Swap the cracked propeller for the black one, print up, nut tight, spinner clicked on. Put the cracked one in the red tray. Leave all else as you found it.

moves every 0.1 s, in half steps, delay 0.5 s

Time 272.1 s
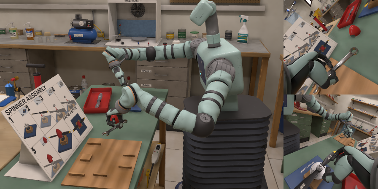C521 R477638643540592501503500400012t514522591i514557592m505536563e514609709 L470648545500600500586500450003t516473591i517452592m505462553e554628504

L529490573500522500500e457502528
L529492571500520500500e456504533
L529492571502520500500
L529492571502522500500
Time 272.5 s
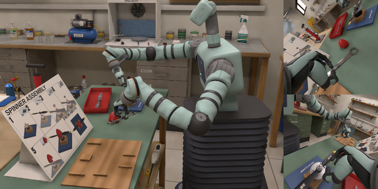C521 R477638643540592501503500400012t514522591i514557592m505536563e514610709 L476645562500600500577500437003t516473591i517452592m505462553e550629506

L529492571502520500500
L529492571502520500500
L529494571502520500500e453508552
L529494573502520500500e452510556
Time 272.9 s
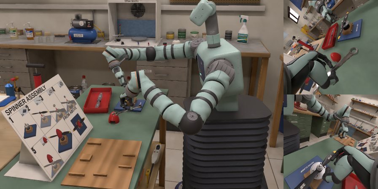C521 R477638643540592501503500400012t514522591i514557592m505536563e514609709 L482643579500600499567500426003t516473591i517452592m505462553e543629511

L529494573500522500500e454504558
L529494571500522500500e457502561
L529494571502520500500
L529496571502520500500
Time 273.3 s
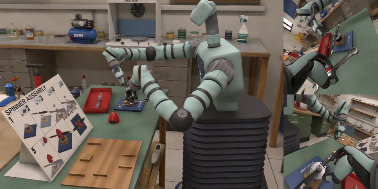C521 R477638643540592501503500400012t514522591i514557592m505536563e514609709 L488641595500600500554500416003t516473591i517452592m505462553e535629519

L529496571502520500500
L529498571502520500500
L529498571502520501500e471506577
L529498571502520501500e475506578
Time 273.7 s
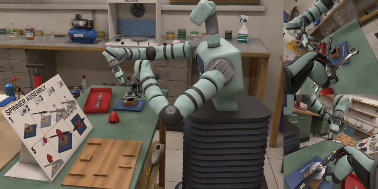C521 R477638643540592501503500400012t514522591i514557592m505536563e514609709 L494640612500600499540499408003t516473591i517452592m505462553e526629530

L523502564500518500500e480504572
L514506552500514500500
L504510536502508500500
R503500497 L495512522502504501500t502491496i500508496
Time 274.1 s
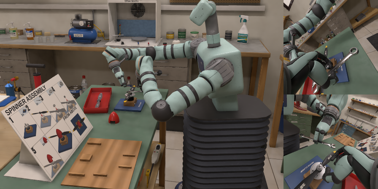C521 R477638643540592501503500400012t514522591i514557592m505536563e514609709 L500639629500600500525500403003t516473591i517452592m505462553e519629544

L494510510
L497508503
hold
hold
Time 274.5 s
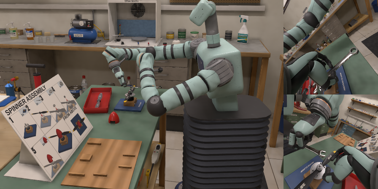C521 R477638643540592501503500400012t514522591i514557592m505536563e514609709 L503640643501600499512499401003t516473591i517452592m505462553e516630555

L501500498
hold
hold
hold
